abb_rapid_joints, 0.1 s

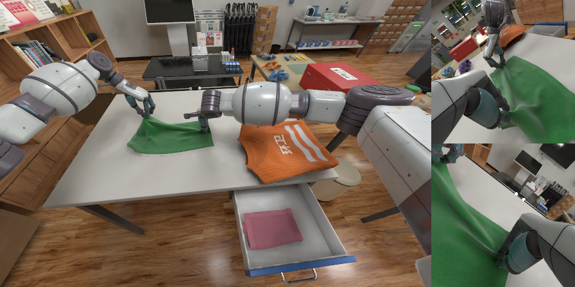R joints 110 32 -95 101 44 -67 73, 791 -3 827, 0 0 -100, 99 13 0, 0, tips 19 44 154, 25 65 155, 6 64 154. L joints 102 40 -66 61 109 -86 -77, 853 287 898, -1 0 -100, 8 100 0, 0, tips 21 -45 154, 30 -66 156, 5 -65 154. Torso joints 401. Base. Head -6 49. Camera 226 -8 1349, 66 -6 -75, -10 -100 0
T_ROB_R: MoveAbsJ [109.7,32.2,-95.3,101.0,43.5,-66.5,72.8], vmax, fine, tool0;
T_ROB_R: g_MoveTo 0.0;
T_ROB_R: Set_thumb [19.4,44.5,153.6];
T_ROB_R: Set_index [25.3,65.4,155.1];
T_ROB_R: Set_middle [6.1,63.8,153.8];
T_ROB_L: MoveAbsJ [102.5,40.3,-66.0,60.6,108.6,-86.0,-77.5], vmax, fine, tool0;
T_ROB_L: g_MoveTo 0.0;
T_ROB_L: Set_thumb [21.4,-45.2,154.3];
T_ROB_L: Set_index [30.3,-65.9,155.8];
T_ROB_L: Set_middle [4.8,-64.6,154.5];
Set_torso [401.2];
Set_base [0.0,0.0,0.0];
Set_head [-5.6,48.8];

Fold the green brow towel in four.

T_ROB_R: MoveAbsJ [109.6,33.3,-95.1,101.9,43.4,-66.8,73.0], vmax, fine, tool0;
T_ROB_R: Set_thumb [24.2,74.2,142.0];
T_ROB_R: Set_index [28.8,44.3,146.4];
T_ROB_R: Set_middle [6.6,56.7,150.1];
T_ROB_L: MoveAbsJ [101.6,39.8,-66.0,60.8,108.1,-85.0,-77.3], vmax, fine, tool0;
T_ROB_L: Set_thumb [24.6,-77.0,141.3];
T_ROB_L: Set_index [28.6,-43.1,146.2];
T_ROB_L: Set_middle [6.6,-56.0,150.3];
Set_base [-0.1,0.0,0.0];
Set_head [-5.7,48.8];
